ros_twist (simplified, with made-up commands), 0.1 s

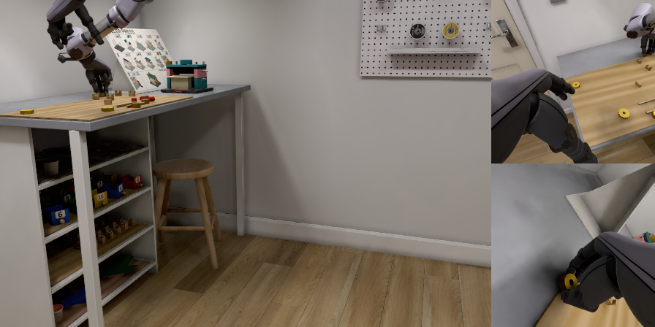R 353 -360 820, -22 5 -97, -5 -100 -4, 19, tips 14 27 124, 22 63 125, 5 59 125, -11 41 61, -27 38 55. L 160 200 1010, -12 -41 -90, -98 22 3, 96, tips 15 10 124, 26 -104 125, 5 -104 126, -11 -40 66, -27 -38 59. Base. Camera -392 1409 998, 10 -96 -24, -99 -10 -1

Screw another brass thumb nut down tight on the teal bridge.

right_twist: {linear: {x: -0.001, y: 0.003, z: 0.046}, angular: {x: 0.00, y: 0.00, z: 0.00}}
right_gripper: {position: 0.004}
right_thumb: {thumb_x: -0.004, thumb_y: -0.011, thumb_z: 0.000}
right_index: {index_x: 0.000, index_y: 0.000, index_z: 0.000}
right_middle: {middle_x: 0.000, middle_y: 0.000, middle_z: 0.000}
right_ring: {ring_x: 0.000, ring_y: 0.005, ring_z: -0.010}
right_little: {little_x: 0.000, little_y: 0.000, little_z: 0.000}
left_twist: {linear: {x: 0.000, y: 0.000, z: 0.000}, angular: {x: 0.00, y: 0.00, z: 0.00}}
left_gripper: {position: 0.096}
left_thumb: {thumb_x: 0.000, thumb_y: 0.000, thumb_z: 0.000}
left_index: {index_x: 0.000, index_y: 0.000, index_z: 0.000}
left_middle: {middle_x: 0.000, middle_y: 0.000, middle_z: 0.000}
left_ring: {ring_x: 0.000, ring_y: 0.000, ring_z: 0.000}
left_little: {little_x: 0.000, little_y: 0.000, little_z: 0.000}
cmd_vel: {linear: {x: 0.000, y: 0.000}, angular: {z: 0.00}}
